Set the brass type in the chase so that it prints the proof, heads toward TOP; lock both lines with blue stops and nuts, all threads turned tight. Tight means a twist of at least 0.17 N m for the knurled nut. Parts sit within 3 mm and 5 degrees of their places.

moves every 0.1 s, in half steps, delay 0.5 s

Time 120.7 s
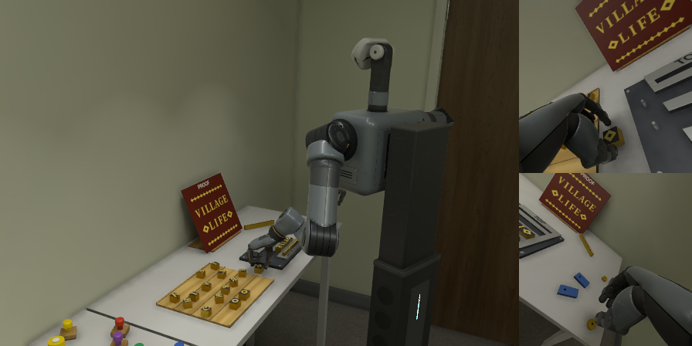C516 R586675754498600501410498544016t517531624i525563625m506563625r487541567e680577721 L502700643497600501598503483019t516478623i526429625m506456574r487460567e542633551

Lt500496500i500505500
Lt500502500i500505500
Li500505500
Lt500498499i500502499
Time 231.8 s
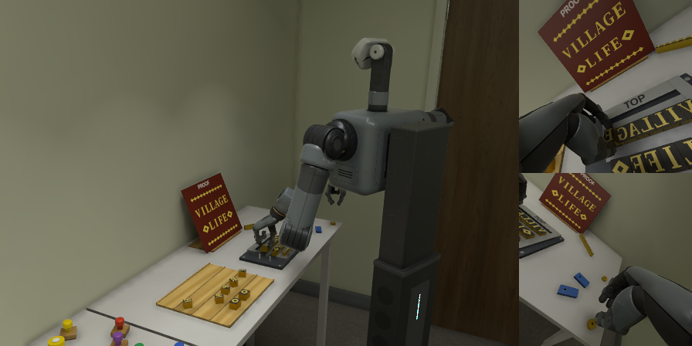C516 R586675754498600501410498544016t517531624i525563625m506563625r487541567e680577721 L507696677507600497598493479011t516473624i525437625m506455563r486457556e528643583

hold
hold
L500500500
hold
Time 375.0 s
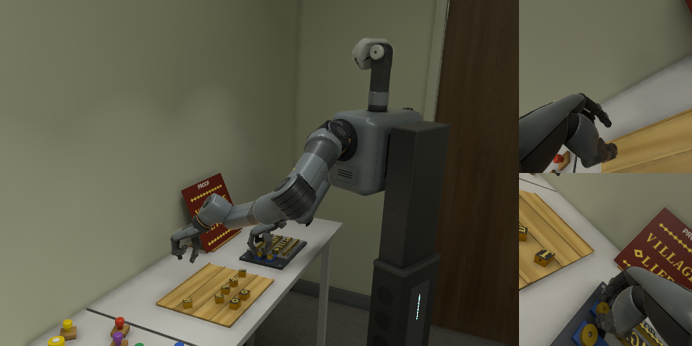C516 R502697665499600499407499537016t515530623i525562624m506561623r487540560e586609714 L441674601497600501597503478016t516476623i525432625m506456575r487460566e520596529

R500498497503520500500t500498500i500502500m500502500
R500496500500460500500t500497500i500502500m500502500e507488545
R502496501500410500500t500498500i500502500
R503498503498390499500m500500499e524456611
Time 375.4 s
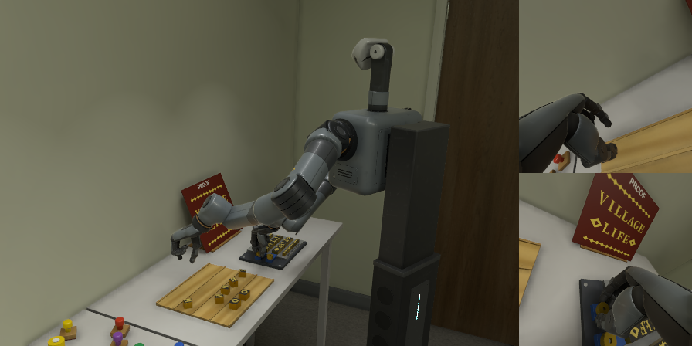C516 R501697665500600500464500593017t515529623i525563624m506562623r487540559e582621695 L441674601497600501597503478016t516476623i525432625m506456575r487460566e520596529

R503500500498388499500i500501500m500501499r500500501
R502500501497388500500t501499500i500502500m500502500r500500503e519438589
R502500501497388500500m500503501r500500504
R502500501497390500500t501499500i500502500r500500504e501428555
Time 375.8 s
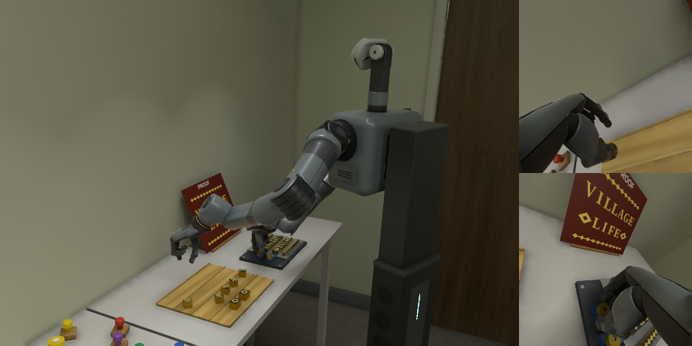C516 R501696665500600502462498592022t515527623i525565624m506565624r487540560e579621690 L441675601497600502597503478016t516476623i525432625m506456575r487460566e520596529

R502500501497390500500m500502501r500500503
R500498503498388499500t501499500r500500503
R497498503497388497500t501502500i500498500m500498500
R496498502496388499500t501504500i500496500m500495500
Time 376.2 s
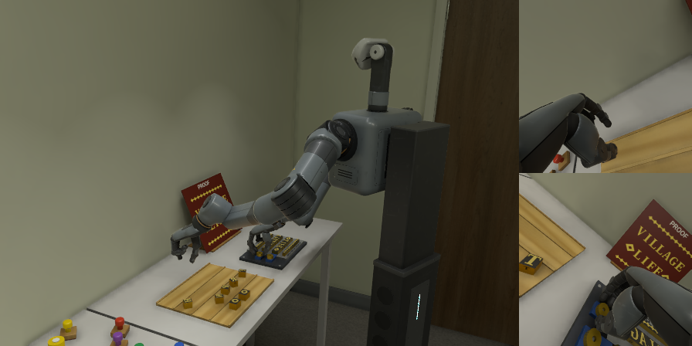C516 R502696665499600501406499534024t515526623i525567624m506566623r487540562e584610711 L441674601497600501597503478016t516476623i525432625m506456575r487460566e520596529

R496496502497396500500
R497498500498434499500t500503500i500496500m500495500e465500458
R497502500498480499500t500499500i500498500m500499500
R500504500500540500500t500503500i500499500m500499500r500500499
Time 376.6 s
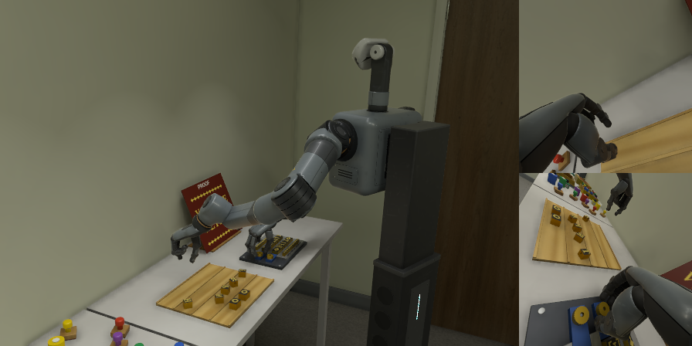C516 R502696665499600499411499454027t516525623i525569624m506568624r487540566e582595719 L441674602497600501597503478016t516476623i525432625m506456575r487460566e520596529

R501502498500590500500t501507499i500499500m500498499r500500497
R503502497500612500500t501508498i500498499
R501502496502614501500t502509498r500500497
R500502497502612501500t502508498i500497499m500497499r500500497e550582503
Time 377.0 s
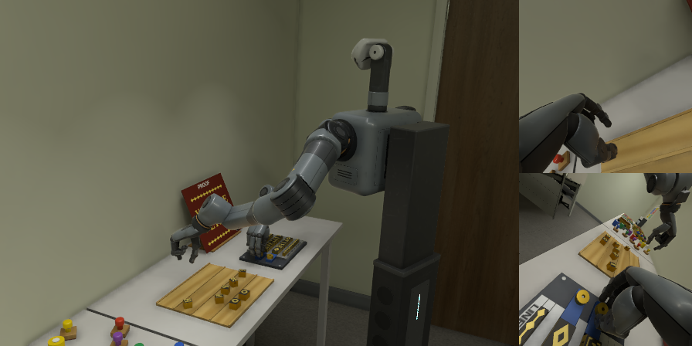C516 R502696665500600497453498412020t517527623i525564624m506563624r487540567e571588710 L441675601497600502597503478016t516476623i525432625m506456575r487460566e520596529

R498500499502612501500t502508498r500500497
R497500497502614501500t501509498i500495499m500495498r500500497e509576452
R497498497503614500500r500500497
R497498497503612500500e483564415
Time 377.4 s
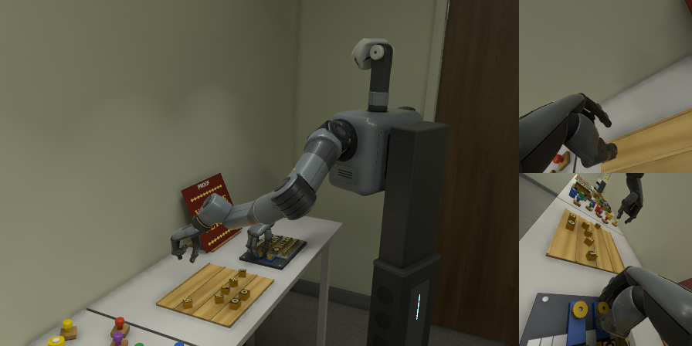C516 R502697665499600498410498457017t516530623i525563624m506562624r487540564e579592718 L441674602497600501597503478016t516476623i525432625m506456575r487460566e520596529

R497498497503612500500t502508498i500497499m500497499
R497498497503612500500t501503500i500499500m500499500r500500501e472546387
R500498497503606500500t501500500i500501500m500501500e463522388
R500498497503570500500t501499500i500502500m500501500e467500428
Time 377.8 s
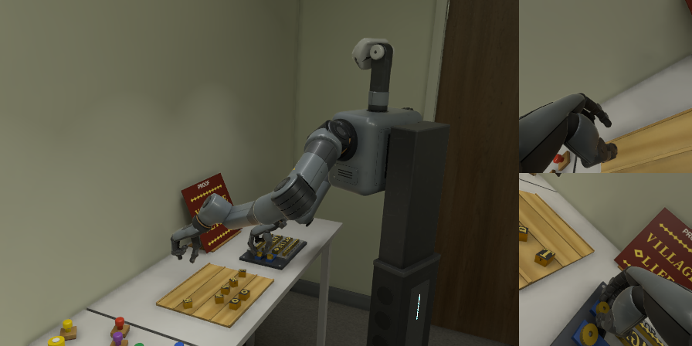C516 R502697665499600499407499537016t516530623i525563624m506561624r487540561e586609714 L441674601497600501597503478016t516476623i525432625m506456575r487460566e520596529

R500498497503522500500t501498500i500502500m500502500
R500496500500460500500t500497500i500502500m500501500
R502494501500410500500i500503500m500502499
R503496503500390500500i500502500
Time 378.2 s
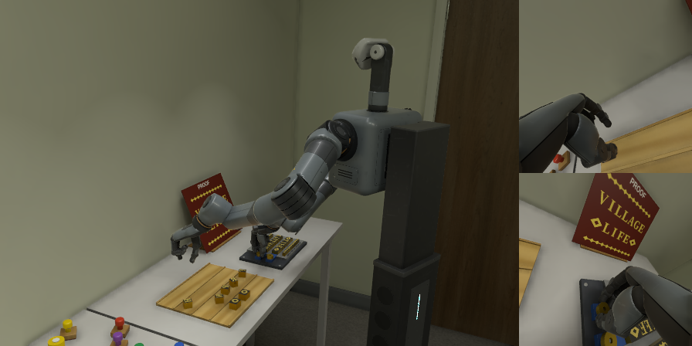C516 R501697665500600500463500593016t515529623i525563624m506562624r487540559e582621694 L441674601497600501597503478016t516476623i525432625m506456575r487460566e520596529

R503500503497388500500e523446603
R502502501497388500500t501499500i500501500m500502500r500500503
R500500500498388499500t501498500r500500505e512432573
R500500500498390499500i500502500m500502500r500500505
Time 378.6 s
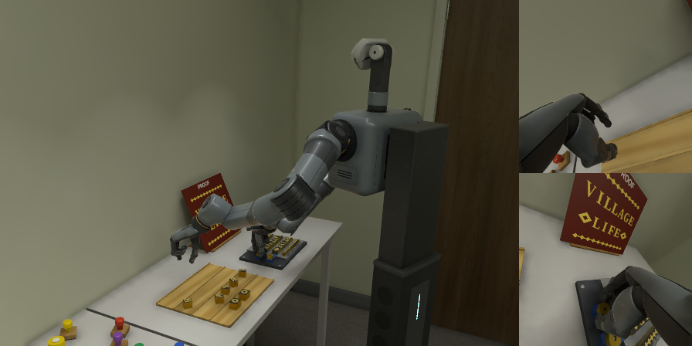C516 R501696665500600501462499592022t516527623i525565624m506565625r487541560e579621690 L441675601497600502597503478016t516476623i525432625m506456575r487460566e520596529

R500500503496390499500m500501500e488426537
R500500503496388499500r500500502
R497498503497388500500m500501501
R496496502497390500500e443450462
